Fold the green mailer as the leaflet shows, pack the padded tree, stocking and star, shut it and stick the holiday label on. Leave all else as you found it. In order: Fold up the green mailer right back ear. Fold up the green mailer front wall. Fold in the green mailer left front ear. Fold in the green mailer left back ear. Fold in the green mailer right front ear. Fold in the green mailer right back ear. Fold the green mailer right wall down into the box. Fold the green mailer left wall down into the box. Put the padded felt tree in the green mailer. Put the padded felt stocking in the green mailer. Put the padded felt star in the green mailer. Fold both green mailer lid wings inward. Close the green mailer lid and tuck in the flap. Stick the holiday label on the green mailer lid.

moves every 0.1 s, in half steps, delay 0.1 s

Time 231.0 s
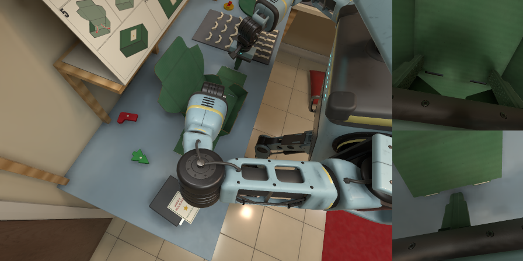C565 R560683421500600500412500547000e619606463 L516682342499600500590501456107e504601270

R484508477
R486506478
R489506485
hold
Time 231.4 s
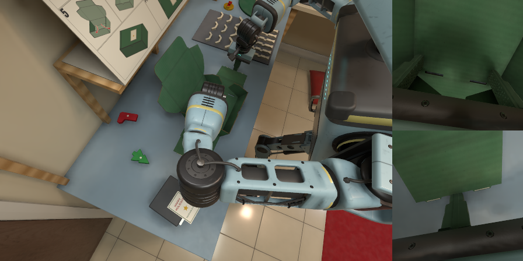C565 R559683419501600502412500547000e617607462 L516682342499600500590501456107e504601270

R490500487
R490496487
R489490485
R489486485493498505500
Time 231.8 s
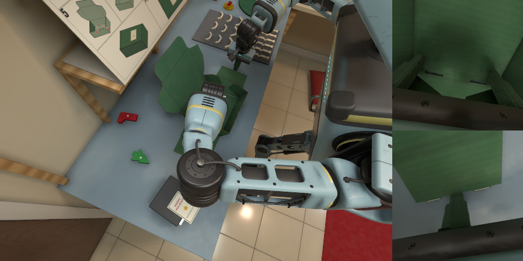C565 R559682419502600502412500547000e616606462 L516682342499600500590501456107e504601270

R489490483482496510500
R488494481469496515500
R488496481462496518500
R495500493466498517500
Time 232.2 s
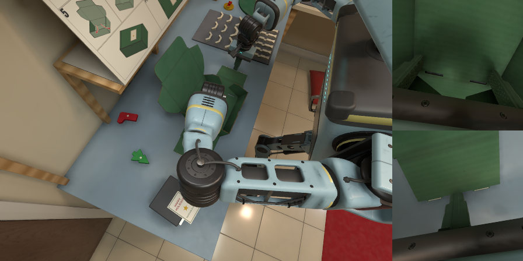C565 R557680417494599489411500545000e624606463 L516682342499600500590501456107e504601270

R496500500468500518500
R497500497468500516500
R497500497468500516500
R495500498468500516500
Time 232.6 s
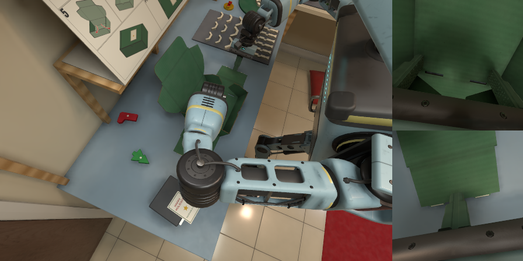C565 R557680415483592465411500545000e634606464 L516682342499600500590501456107e504601270

R495500498468500516500
R496500495468500516500
R496500495469500515500
R492496492471500514500e513504499
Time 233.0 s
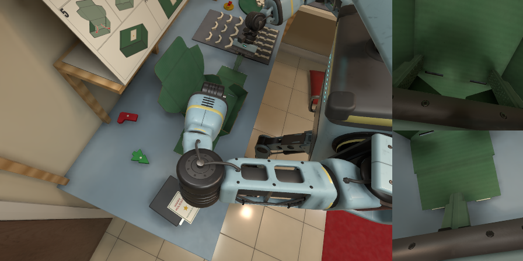C565 R556679414471577443411500545000e640608464 L516682342499600500590501456107e504601270

R483482475482500510500
R472466453
R467462436
R464468435
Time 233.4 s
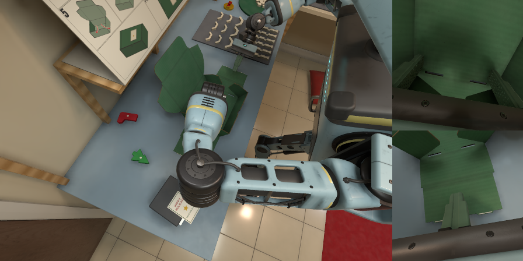C565 R552673405468571437411499546000e637608464 L516682342499600500590501456107e504601270

R464480435
R465488437
R478496459
R494502490
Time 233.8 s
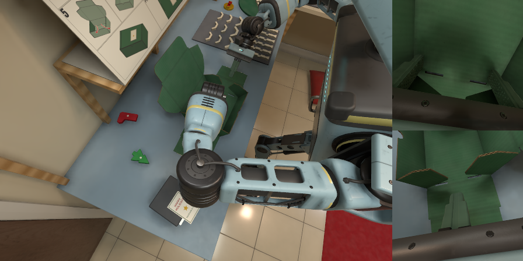C565 R546670393468571437411500545000e627610463 L516682342499600500590501456107e504601270

R519514520e523492503
R542524539
R554528547
R558530545
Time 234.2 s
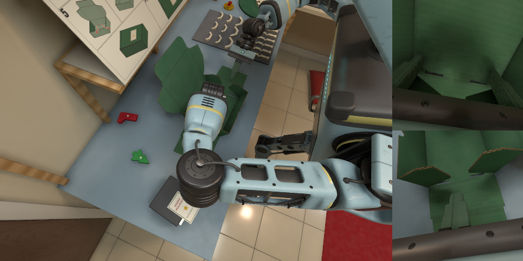C565 R553674399468571437411500546000e636608464 L516682342499600500590501456107e504601270

R557530543
R553528538
R532516524
R510506509
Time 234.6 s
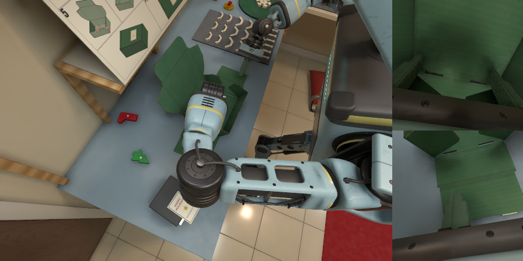C565 R564678407467571437411499546000e647606464 L516682342499600500590501456107e504601270

hold
hold
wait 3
R496500502
hold
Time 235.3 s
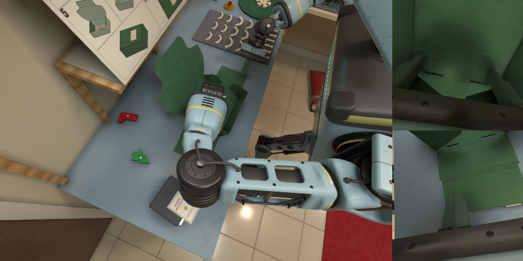C565 R564678407468571437411500546000e647606464 L516682342499600500590501456107e504601270

hold
hold
R494500511512500493500 L502532499
R490500522524500485500 L502534499
R485498526530500483500
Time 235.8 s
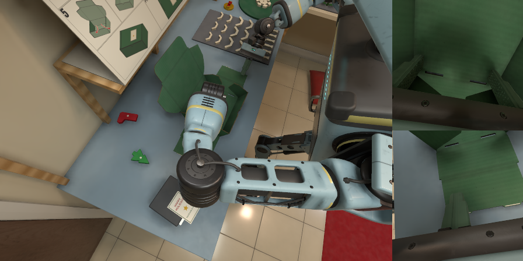C565 R564678409471578444411500545000e645606464 L516682342499600500590501456107e504601270

R485498526532500484500
R486498528532500484500
R487500527531500485500
R487500525530500483500e453490502
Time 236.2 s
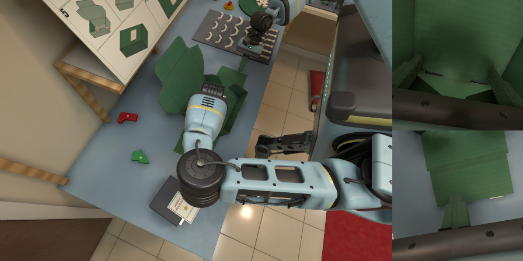C565 R561677413480590461411500545000e638605465 L516682342499600500590501456107e504601270

R487500525532500482500e451492501
R487500527532500484500
R491506525531502485500
R497510523531502485500
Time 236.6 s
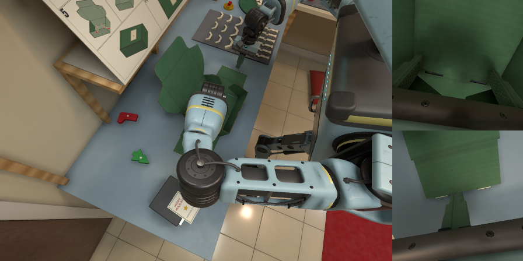C565 R559677419493599486411500545000e627604464 L516682342499600500590501456107e504601270

R501516519528500484500
R499522509518500490500
R496526502507500497500
R497524499
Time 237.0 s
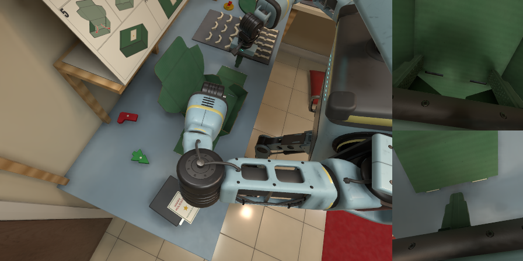C565 R560681421500600500411500546000e621606463 L516682342499600500590501456107e504601270

R497520499
R496512500
hold
hold
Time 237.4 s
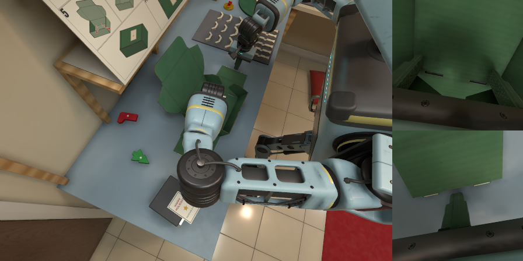C565 R560683421500600501411499546000e620607463 L516682342499600500590501456107e504601270

R492508490
R489508483
R486508478
R487508479
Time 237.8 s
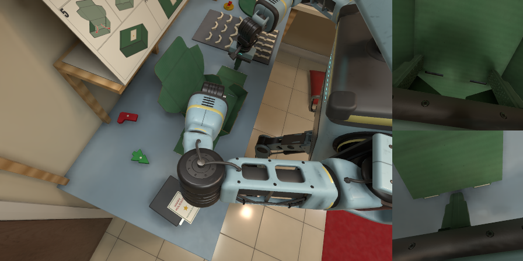C565 R559683420500600501411499546000e618607462 L516682342499600500590501456107e504601270

hold
hold
R491508489
hold
hold
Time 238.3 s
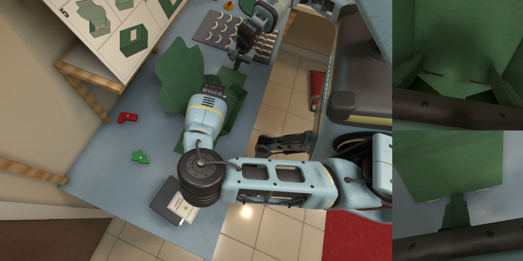C565 R559683419501600502411500546000e617607462 L516682342499600500590501456107e504601270

R490502487
R489496485494498502500
R489492483489498505500
R489488483483498507500
R489488483480498510500
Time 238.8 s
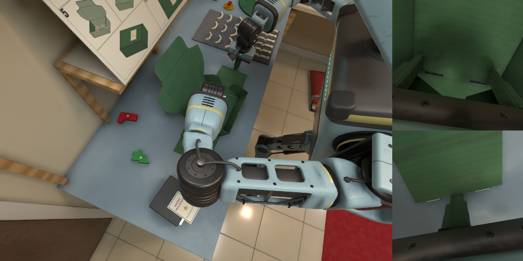C565 R558681419499600497411500546000e619607462 L516682342499600500590501456107e504601270

R489490483480500510500
R489494485
R489498485
R489500485494498502500
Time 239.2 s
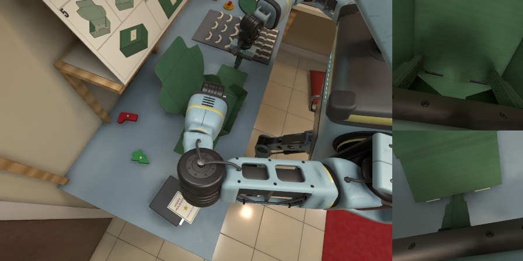C565 R558680419496600492411500546000e623606463 L516682342499600500590501456107e504601270

hold
R489500485491498504500
R489500483480498510500e519496503
R489502483469498515500
